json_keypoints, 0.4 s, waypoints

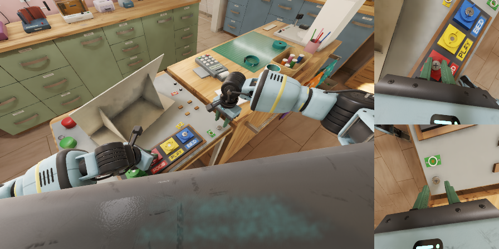R 473 -230 73, 0 1 -100, 86 51 1, 39. L 361 92 67, 39 -32 -86, -64 -77 0, 23. Base. Head -9 54. Camera 105 -11 598, 58 -9 -81, -16 -99 0
{"right": {"points": [472.9, -231.3, 193.4, 447.9, -245.3, 73.2, 498.5, -215.6, 73.6]}, "left": {"points": [314.3, 130.6, 170.6, 347.6, 75.1, 67.3, 374.8, 108.0, 67.3]}, "base": [0.0, 0.0, 0.000], "head": [-0.157, 0.944]}

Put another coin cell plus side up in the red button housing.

{"right": {"points": [472.4, -231.9, 153.0, 447.3, -245.9, 32.8, 498.0, -216.1, 33.2]}, "left": {"points": [314.6, 130.5, 169.9, 350.3, 78.1, 66.6, 372.6, 105.1, 66.5]}, "base": [0.2, -0.1, 0.000]}
